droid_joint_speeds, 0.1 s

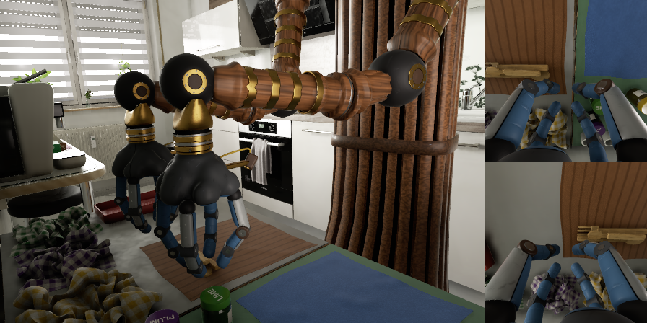R joints -33 20 43 87 -13 -101 -46, 666 -229 822, -1 0 -100, 82 58 0, 40, tips 0 -30 179, 30 0 179, -1 29 179, -30 0 179. L joints -18 29 -5 69 2 -98 -32, 711 7 830, -1 0 -100, -57 82 0, 39, tips 0 30 179, 30 0 179, 0 -29 179, -29 0 179. Torso joints 500. Base. Camera 1019 409 1100, -70 -68 -22, -69 72 -5

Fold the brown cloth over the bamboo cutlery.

[0.04, 0.00, 0.00, -0.03, 0.00, 0.06, -0.03, 0.80, 0.000, 0.000, 0.000, 0.000, 0.000, 0.000, 0.000, 0.000, 0.000, 0.000, 0.000, 0.000, -0.03, 0.04, -0.01, -0.15, 0.01, 0.10, 0.03, 0.80, 0.000, 0.000, 0.000, 0.000, 0.000, 0.000, 0.000, 0.000, 0.000, 0.000, 0.000, 0.000, 0.000, 0.000, 0.000, 0.00]
